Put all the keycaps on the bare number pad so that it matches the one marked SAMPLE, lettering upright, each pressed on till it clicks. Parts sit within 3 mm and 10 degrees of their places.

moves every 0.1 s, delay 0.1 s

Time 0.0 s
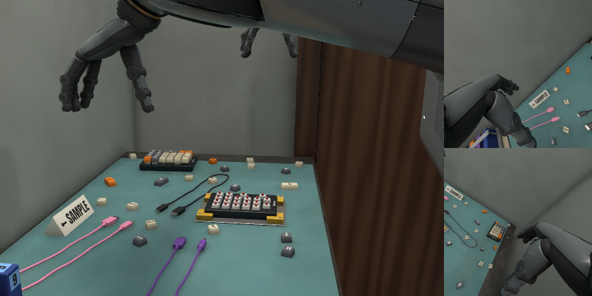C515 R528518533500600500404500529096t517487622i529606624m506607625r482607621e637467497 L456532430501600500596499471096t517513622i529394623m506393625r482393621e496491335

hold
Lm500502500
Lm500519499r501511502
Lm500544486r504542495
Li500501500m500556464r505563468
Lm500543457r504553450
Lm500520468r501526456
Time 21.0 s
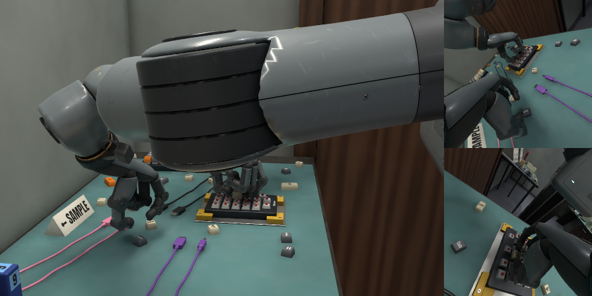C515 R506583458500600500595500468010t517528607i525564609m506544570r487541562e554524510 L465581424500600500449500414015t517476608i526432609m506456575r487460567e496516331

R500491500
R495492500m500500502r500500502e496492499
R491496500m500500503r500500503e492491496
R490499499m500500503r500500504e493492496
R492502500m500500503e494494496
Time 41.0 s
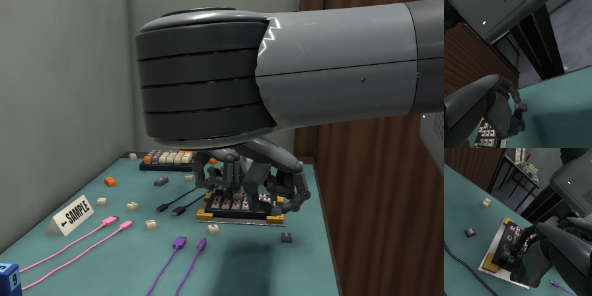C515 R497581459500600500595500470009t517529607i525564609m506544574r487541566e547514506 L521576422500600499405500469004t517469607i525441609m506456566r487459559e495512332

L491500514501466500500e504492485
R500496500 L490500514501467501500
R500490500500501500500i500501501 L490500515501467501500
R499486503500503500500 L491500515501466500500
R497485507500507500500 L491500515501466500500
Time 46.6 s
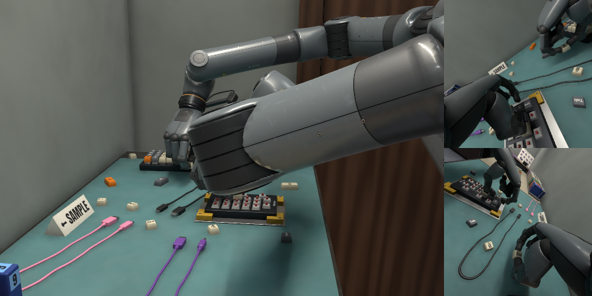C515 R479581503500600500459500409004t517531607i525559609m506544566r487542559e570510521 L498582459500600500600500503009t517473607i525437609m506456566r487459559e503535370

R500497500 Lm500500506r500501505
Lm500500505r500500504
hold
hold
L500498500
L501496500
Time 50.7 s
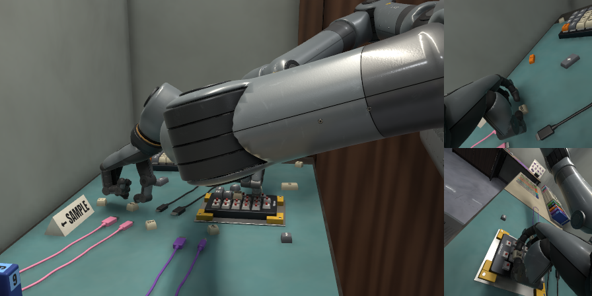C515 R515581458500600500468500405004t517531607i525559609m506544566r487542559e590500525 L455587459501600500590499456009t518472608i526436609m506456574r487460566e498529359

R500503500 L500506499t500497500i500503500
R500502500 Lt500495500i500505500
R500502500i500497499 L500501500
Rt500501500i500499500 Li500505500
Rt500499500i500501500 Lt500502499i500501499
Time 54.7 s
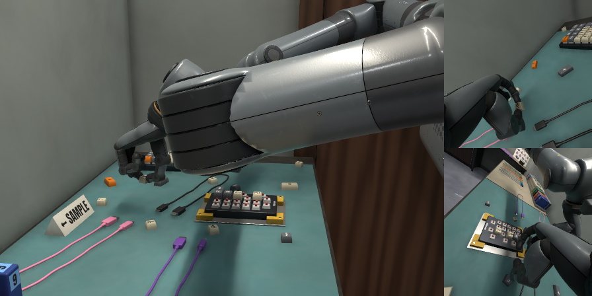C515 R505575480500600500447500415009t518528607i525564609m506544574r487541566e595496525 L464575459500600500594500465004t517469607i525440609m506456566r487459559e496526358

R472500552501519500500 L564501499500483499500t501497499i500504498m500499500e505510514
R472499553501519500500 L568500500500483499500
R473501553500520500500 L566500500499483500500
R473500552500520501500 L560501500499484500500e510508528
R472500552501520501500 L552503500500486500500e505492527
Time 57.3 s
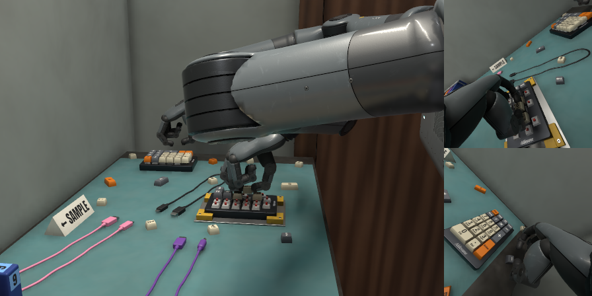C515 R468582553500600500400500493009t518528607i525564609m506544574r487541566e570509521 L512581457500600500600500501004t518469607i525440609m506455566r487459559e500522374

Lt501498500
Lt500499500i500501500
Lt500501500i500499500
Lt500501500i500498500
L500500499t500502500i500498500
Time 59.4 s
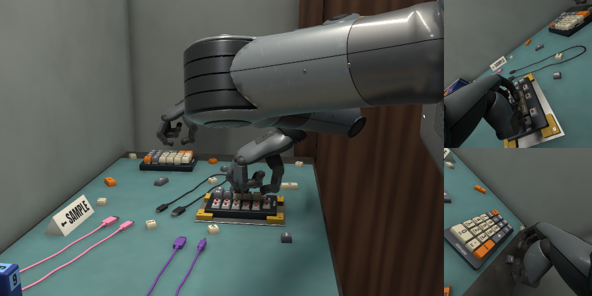C515 R468581553500600500400500493009t518528607i525564609m506544574r487541566e570509521 L515582456500600500600500501008t517471607i526436609m506456575r487460566e500518376

L500490501e498487500
L498484505500502500500e499480504
L497483510500505500500e500481505
L493489520500510500500e501486505
L490496529500515500500
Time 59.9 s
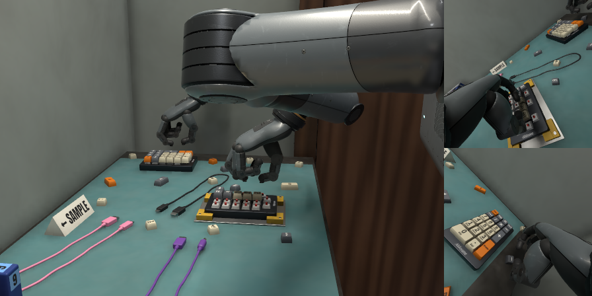C515 R468581553500600500400500493009t518528607i525564609m506544574r487541566e570509521 L515576459500600500600500496008t517471607i526436609m506456575r487460566e499512377

L487500537500520500500
L486500542500522500500
L486504540501521500500
L489508534501518500500
L492512524501513500500
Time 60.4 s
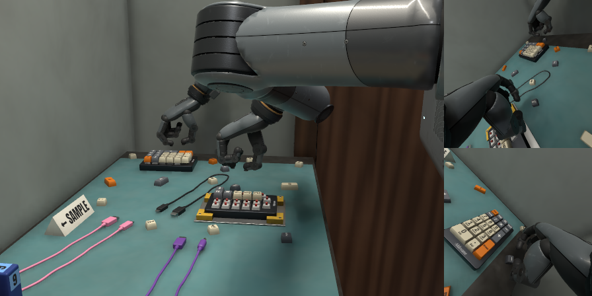C515 R468581553500600500400500493009t518528607i525564609m506544574r487541566e570509521 L508577479500600499592499462008t517471607i526436609m506456575r487460566e502510383

L494514515501508501500
L497511507501504501500e503503505
L500507502
hold
hold
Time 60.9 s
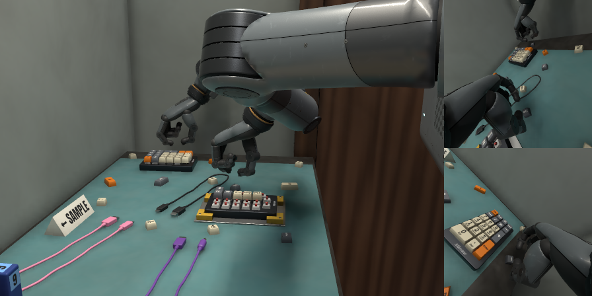C515 R468581553500600500400500493009t518528607i525564609m506544574r487541566e570509521 L507582485499600500588500452008t517471607i526436609m506456575r487460566e504512387

hold
L499507500
L499514500
L500516499
L500515499
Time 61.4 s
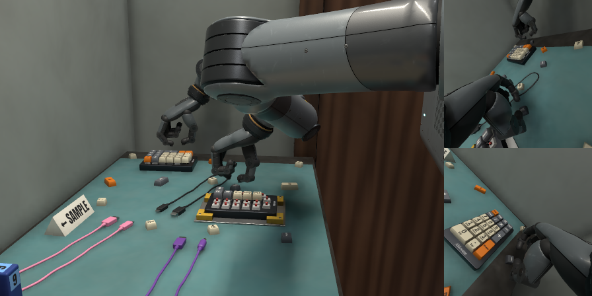C515 R468582553500600500400500493009t518528607i525564609m506544574r487541566e570509521 L506586485500600500588500452008t517471607i526436609m506456575r487460566e505514387

L500511500
L501506500
hold
L500501500
hold
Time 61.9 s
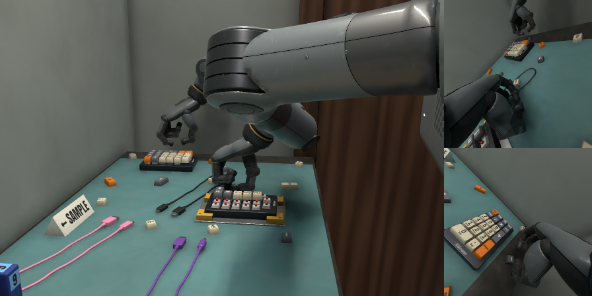C515 R468581553500600500400500493009t518528607i525564609m506544574r487541566e570509521 L506590485499600500588501452008t517471607i526436609m506456575r487460566e505516387

Lt500496500i500505500
hold
Li500505500
Lt500502500i500501500
Lt500500499i500502498m500500499r500500499
Lt501499499i500503498m500500497r500500497
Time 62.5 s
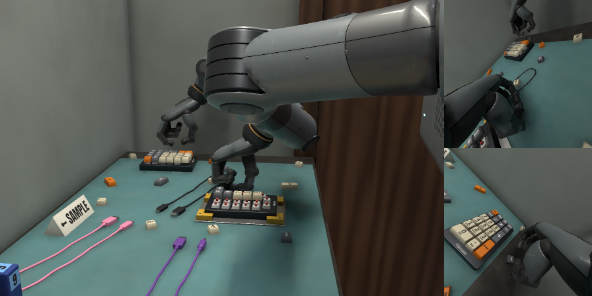C515 R468581553500600500400500493009t518528607i525564609m506544574r487541566e570509521 L506590485499600500588501452004t517469608i525440609m506456575r487460566e505517387

L500498499t501496499i500503499
L500494499m500500497r500500497
L501488500i500503499m500500497r500500497
L501483500t500497499i500504498m500500497e498489501
L500484500m500500497r500500497
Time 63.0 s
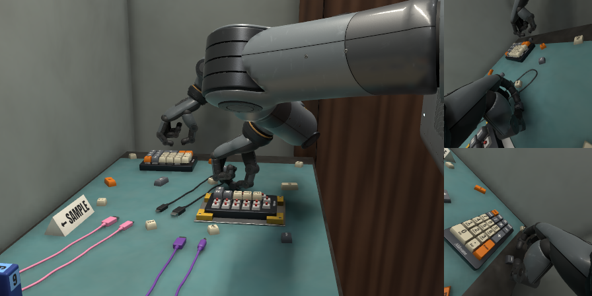C515 R468582553500600500400500493009t518528607i525564609m506544574r487541566e570509521 L506588485500600500588500452004t518469607i525440609m506456571r487460562e505515387

Lm500500497r500499498
hold
L500500500
hold
L500495500500501499500
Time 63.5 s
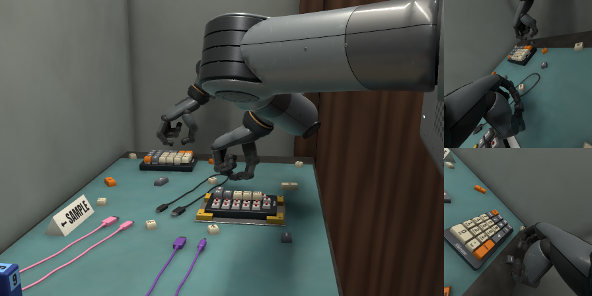C515 R468581553500600500400500493009t518528607i525564609m506544574r487541566e570509521 L506584485499600500588501452004t517469607i525440609m506456567r487459559e504513386

L500487499500503499500
L499482496500508500500
L499481494500514500500
L498486492500519500500
L497493491500523500500e489490476
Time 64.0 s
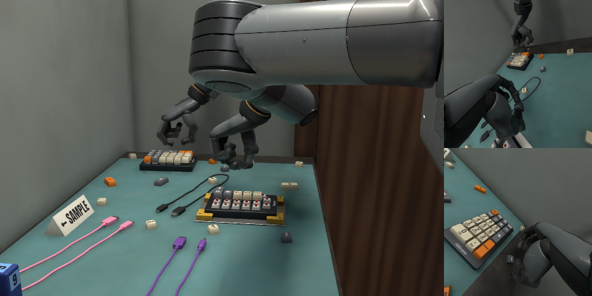C515 R468582553500600500400500493009t518528607i525564609m506544574r487541566e570509521 L506576483500600500579500439004t517469607i525441609m506456567r487459559e501509382

L497499491500524500500e490491477
L497500491500524500500
L497500490499525500500
L497500490499525500500
L498500490500525499500
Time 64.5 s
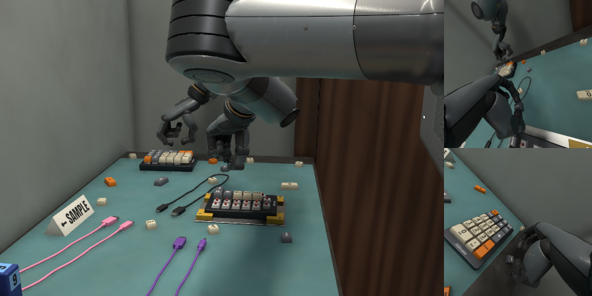C515 R468581553500600500400500493009t518528607i525564609m506544574r487541566e570509521 L504575478499600500545500411004t517469607i525441609m506456567r487459559e497505370

L498500490500525499500
L497500491500525500500e499484491
L497500491499524500500
L497500490499524500500
L497500490500525500500
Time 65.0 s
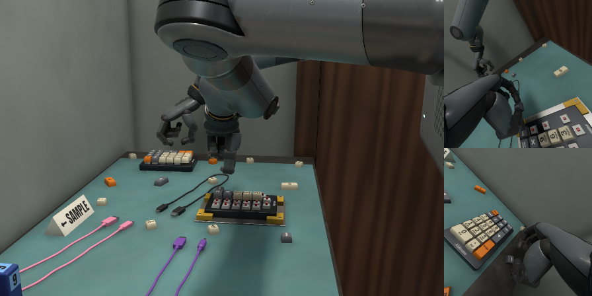C515 R468581553500600500400500493009t518528607i525564609m506544574r487541566e570509521 L503576473500600500500500400004t517469607i525441609m506456567r487459559e495498364

L497500490500525500500
L497500491499525499500
L498500490499525499500
L498500490499526500500
L498500490499526500500
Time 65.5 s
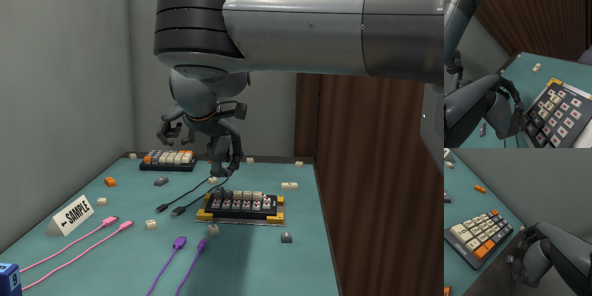C515 R468582553500600500400500493009t518528607i525564609m506544574r487541566e570509521 L501575468500600500456500410004t517469607i525441609m506456567r487459559e495502362

L498500491500525500500
L497501490500525500500
L497501490499525500500
L497500491499525500500
L498500491499525500500
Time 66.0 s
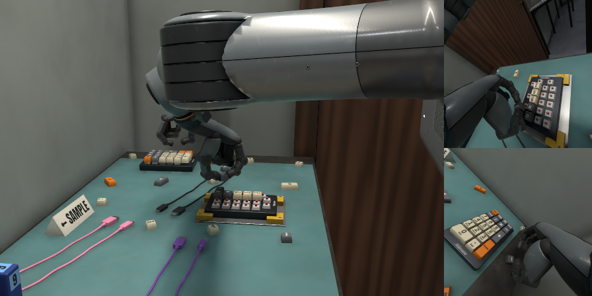C515 R468581553500600500400500493009t518528607i525564609m506544574r487541566e570509521 L500576463500600501420501440004t517469607i525441609m506456567r487459559e495512365

L498500490499525500500e505502516
L497500491499524500500e506499517
L497500491499523500500e506500517
L498500492499521500500e506500515
L498503494499517501500
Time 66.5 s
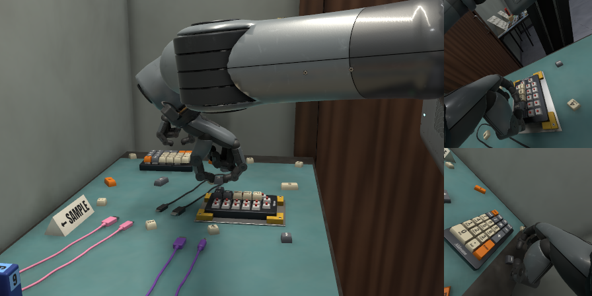C515 R468582553500600500400500493009t518528607i525564609m506544574r487541566e570509521 L498576458501600500402501480004t517469607i525441609m506456567r487459559e498514373

L499509496500511501500
L500512498500506500500
L500509499
L499505499
hold
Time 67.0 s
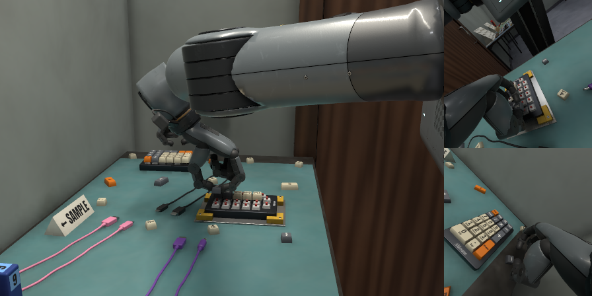C515 R468582553500600500400500493009t518528607i525564609m506544574r487541566e570509521 L498580457500600500400500495004t517469607i525441609m506456567r487459559e500516378

hold
hold
R500507500 L501501500
R500514500 L500502500
R500517500 L500505500
R500515500 L500506500
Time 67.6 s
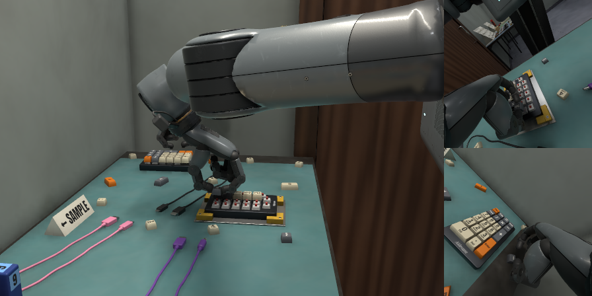C515 R468584553500600500400500493009t518528607i525564609m506544574r487541566e569510520 L498580457500600500400500495004t517469607i525441609m506456567r487459559e500516378

R500510499 L501505500
R500506500t500502501i500497500 L500503500
Rt500504501i500495500 L500502500
Ri500495500 Li500503499
Rt499503500i499495500 L500501500t500499500i500501500
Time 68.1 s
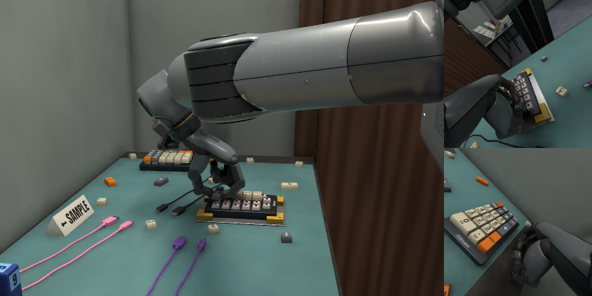C515 R468589553500600500400500493006t518530608i525561609m506544574r487541566e568513520 L498583457500600500400500495004t517469607i525441609m506456567r487459559e501517378

Rt500499499i500498499 Lt500501500i500499500
Rt500502498i500497497m500500498r500500498 Lt500502500
Rt501502498m500500497r500500497 Lt500503500i500498500
Rt501505498i500496498 Lt500503500i500497500
Rm500500497r500500497 Lt500502500
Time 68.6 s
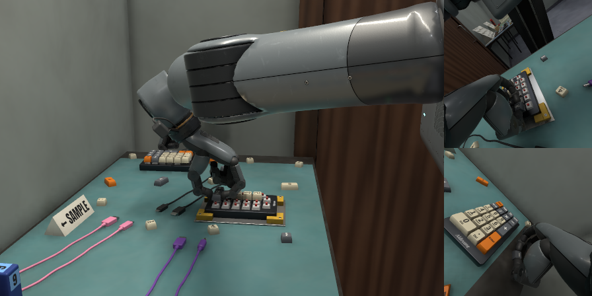C515 R468589553500600500400500493005t517530607i525560609m506544573r487541565e568513520 L498583457500600500400500495006t517471607i525439609m506456567r487459559e501518378

Rm500500497r500500497 Lt501500500
Rm500500497 Lt500499500
R500496500m500500497r500500497
R500492499
R500485499
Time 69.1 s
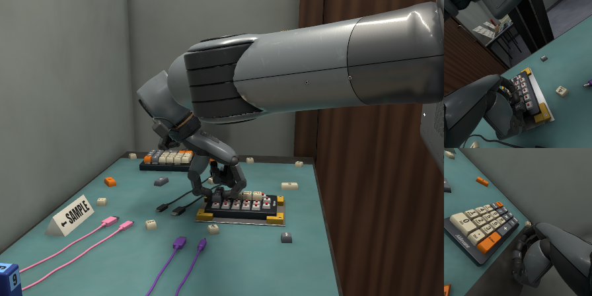C515 R468589553500600500400500493005t517530607i525559609m506544568r487541561e568513520 L498583457500600500400500495008t517471608i525437609m506456567r487459559e501518378

R501481500m500500498r500501499
R500480501500499500500
R500484500
R500490500 Li500499500m500500502r500501502
Lm500500504r500501503
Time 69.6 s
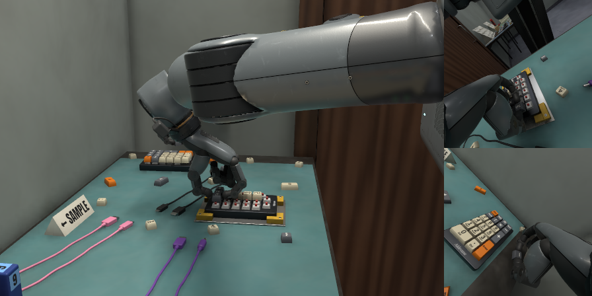C515 R468580553500600500400500492005t517530607i525559609m506544566r487542559e570509521 L498583457500600500400500495008t517471607i525437609m506456567r487459559e501518378

hold
Lm500500502
L500499500
L500495499
L500491500m500500501r500500501
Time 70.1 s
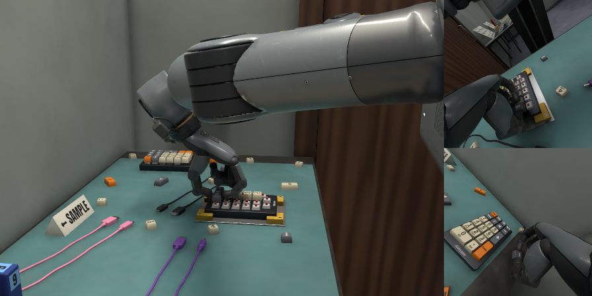C515 R468579553500600500400500492005t517530607i525559609m506544566r487542559e570509521 L498583457500600500400500495008t517471608i526436609m506456571r487460562e501518378

L496492501m500500502r500500503
R500499498 L492496502m500500503r500500503
R502493494500498500500 L491499503m500500503r500500503
R505486487500495500500 L493501503
R511488473500491501500 L497503501
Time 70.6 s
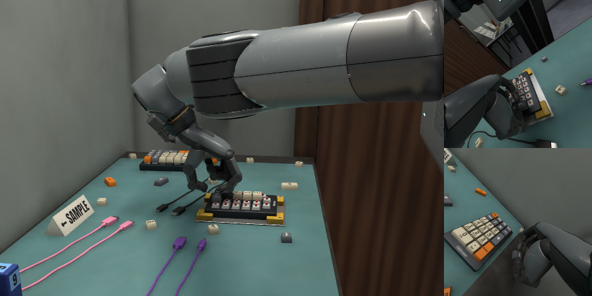C515 R469578552500600500400500491005t517530607i525559609m506544566r487542559e571508521 L495580458500600500400500495008t517471608i526436609m506456573r487460565e501517380

R516495460500486501500 L499505500m500500501
R520499450500482500500 L500504499
R521499444499480499500e518490504
R522500441499479499500e516489502 L499497500e499495499
R522500440499478500500e513492502 L499490499
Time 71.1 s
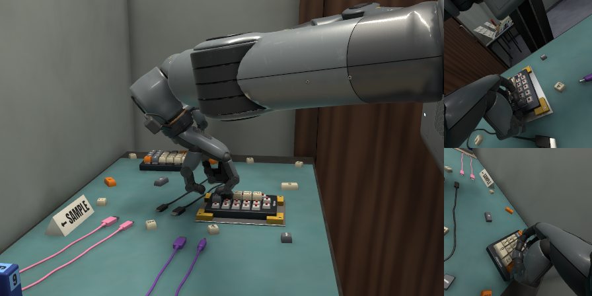C515 R477576530500600500406500465005t517530607i525559609m506544566r487542559e583502524 L494582458500600500400500495008t517471608i525436608m506456575r487460566e502518381

R523499441499478500500 L496485497500498500500
R524499441500479500500 L491484493500495500500
R523500440500479499500 L482490486500490500500
R522500440499479499500 L473496479500485500500
R522500441499478499500 L465500474500481500500
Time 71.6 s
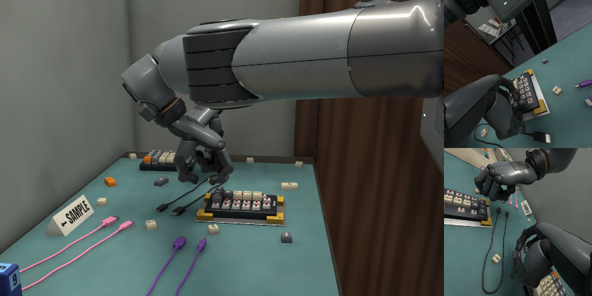C515 R489575499500600501427500432005t517530607i525559609m506544566r487542559e589499525 L490575456500600500401500487008t517471608i526436609m506456575r487460566e499514377

R522500442499479500500e495499499 L462501472500480500500
R521500447499481500500 L464504473500481500500e493499474
R518501455500484500500 L469507477500483500500
R512506468500488500500 L478511484500488500500
R507511480499493500500 L487514491500493500500
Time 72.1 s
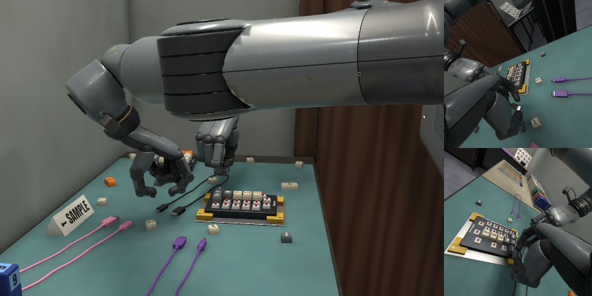C515 R499576470500600501455500411005t517530607i525559609m506544566r487542559e586499525 L471577442500600500411500454008t517471608i526436609m506456575r487460566e495514362

R504511491499497499500 L494511496
R501507498 L498506499500499501500
R500503500 L500503500
hold
L501500500
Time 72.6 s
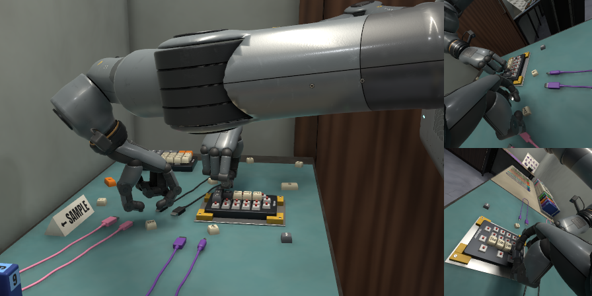C515 R501580465500600500461500408005t517530607i525559609m506544566r487542559e583502524 L467582440500600500414500448008t517471608i526436609m506456575r487460566e495516361

hold
L500501500
R501501500500499500500 L500507500
R500503500 L501513500
R500503500500499500500 L501516500
R500503500 L500515500
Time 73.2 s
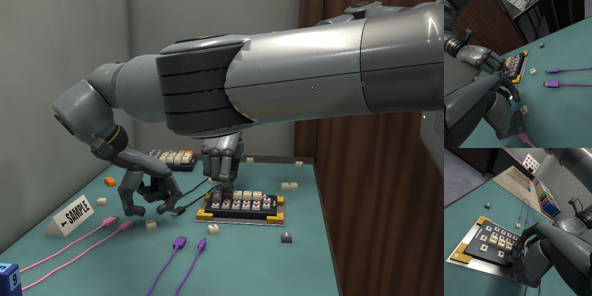C515 R501581465500600500462500407005t517530607i525559609m506544566r487542559e583502524 L468585440500600500414500448008t517471608i526436609m506456575r487460566e495518361

R500502500 L500511500
L500506500
hold
hold
Rt501503499i500497499 Lt500498500i500503500
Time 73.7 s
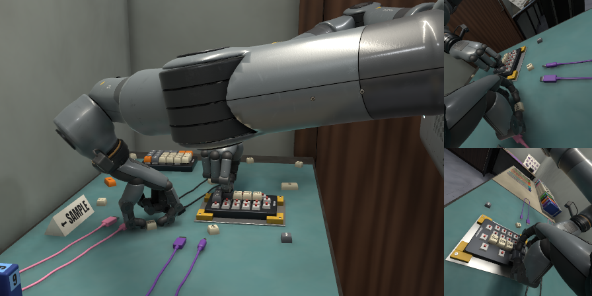C515 R501582465500600500463500407005t517530607i525559609m506544566r487542559e582503524 L468590440500600500414500448008t517471608i526436609m506456575r487460566e496521362

Rt500501500i500499500 Lt500496500i499505500
Rt500499500i500501500 L500500500t500496500
Rt500498500i500502500 Li499505500
Rt500497500i500503500 Lt501501500i500501499
Lt501499499i500503498m500500497r500500498
Rt500499500i500503500m500500503r500499503 Lr500500497
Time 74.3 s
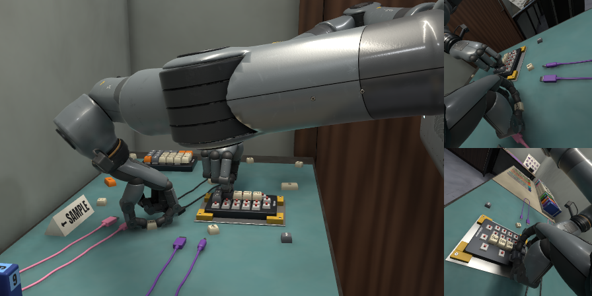C515 R501581465500600500463500407007t518529607i525561609m506544566r487542559e582503524 L468590440500600500414500448004t517469608i525440610m506456575r487460566e496520362

Rt500501500m500500506r500499505 Lt501496498i500504498m500500497
Rt500501500m500500506r500499506 Lt500497499m500500497r500500497
Rm500500506r500500505 Lm500500497r500500497
Rr500500503 L500499500m500500497
Rr500500502 L500496500m500500497r500499498
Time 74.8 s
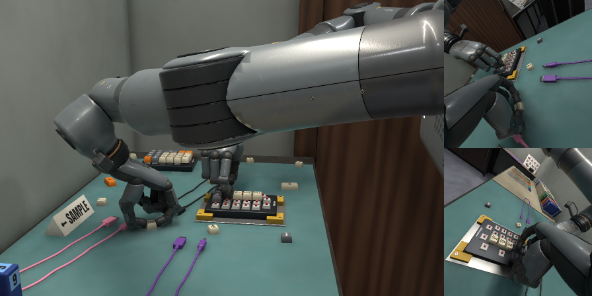C515 R501581465500600500463500407009t518528608i525564609m506544572r487540565e582503524 L468590440500600500414500448004t517469607i525441609m506456570r487460562e496521362

Rm500500501 L500491500
L500486500e498490497
L500482500m500499498r500499498e498488496
L500481500e498490497
L500483500e499492496
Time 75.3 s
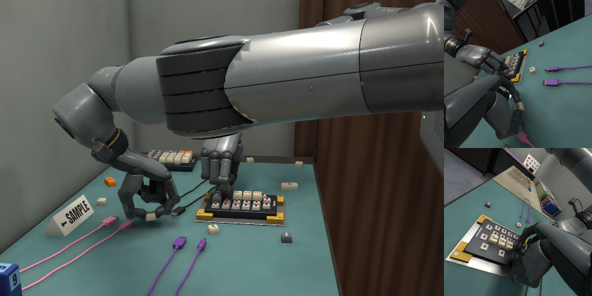C515 R501581465500600500463500407009t518528607i525564609m506544575r487540567e582503524 L468584440500600500414500448004t517469607i525441609m506456567r487459560e495517361

R500501500 L500490499
hold
L500500500
hold
L501499500500499500500
R500498500 L502492500500497500500
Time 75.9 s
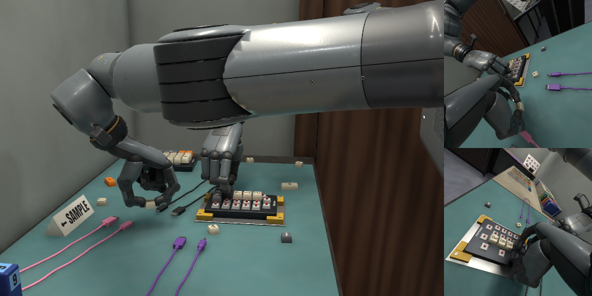C515 R501582465500600500463500407009t518528607i525564609m506544575r487540567e582503524 L468580440500600500414500448004t517469607i525441609m506455566r487458558e495515360

R500496501 L503485500500495500500
R501496504 L506488501500490500500
R501497508 L510496502501485500500
R500500509 L512500502501481500500e498494475
R500502508 L513500502501479500500e499492474
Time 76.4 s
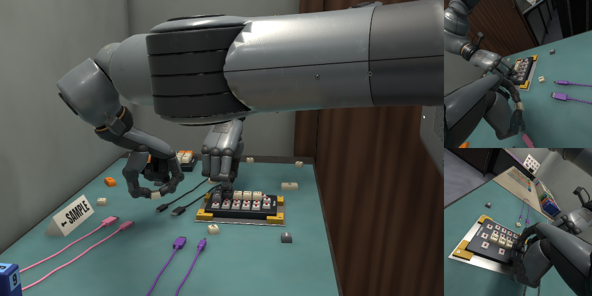C515 R501580466500600500463500407009t518528607i525564609m506544575r487540567e584502524 L470576440500600500423500436004t517469607i525441609m506455566r487458558e494513353

R500504504 L514500502500478500500e500492476
R500504501e499500500 L514500502501478499500e501490477
R500503500 L514499503501478500500
R500502500 L514500502500478500500
R501497500 L514501502500478500500
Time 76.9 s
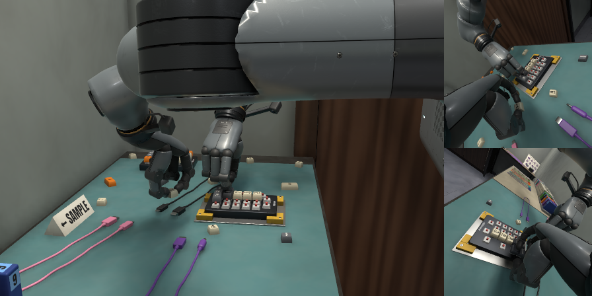C515 R501582469500600500463500407009t518528607i525564609m506544575r487540567e584502524 L477575442500600500454500411004t517469607i525441609m506455566r487458558e494507340

R500490501 L513499503501478500500
R498485504500497501500 L514499503501478500500
R497484510500493500500 L515499502501478500500e503479496
R494490521501486500500 L515500502500478500500e502486498
R490496530501479500500 L515500503500478500500
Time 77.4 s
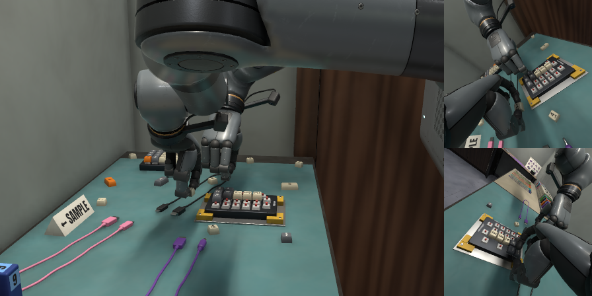C515 R501577471500600500467500406009t518528607i525564609m506544575r487540567e584501524 L485575442500600500493500400004t517469607i525441609m506455566r487458558e495497335

R488501537500474500500 L513501503501477500500
R486502540500471500500 L513501502501477500500
R487504538500472500500 L513500503501477500500
R489507533500476499500 L514499503501478500500
R493511524501483499500 L514499503500478500500e497512507
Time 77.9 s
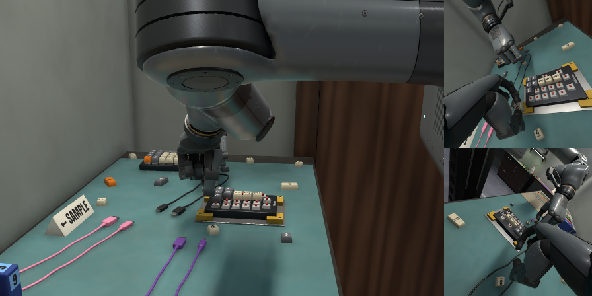C515 R495576489499600499513499401009t518528607i525564609m506544575r487540567e573507522 L492576444500600500534500406004t517469607i525441609m506455566r487458558e495503333

R496514515501489500500e485506493 L514499503500478500500e496510512
R498511508 L514500503500478500500e497511516
R499506503 L514500503500478500500e497509519
R500503500501500500500 L514500502500478501500
L514500502500478501500
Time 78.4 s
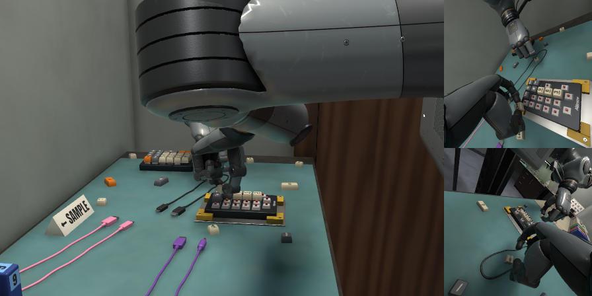C515 R493581497500600499531499405009t518528607i525564609m506544575r487540567e566510519 L500576445501600500569500428004t517469607i525441609m506455566r487458558e494509339

L514499503500478500500
L514500503500478500500
L514500503500478500500e501507529
L514500503500478500500e502507529
L514500502500478500500e504510529
